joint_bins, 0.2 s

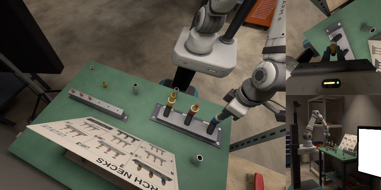R joints -20 21 117 0 43 -46, 486 154 152, -1 -1 -100, 91 -41 -1, 20. Torso joints 515. Base. Camera 795 -57 609, -50 -19 -84, -38 93 1

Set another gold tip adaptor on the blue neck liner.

128 128 128 129 128 207 0 128 128 128 128
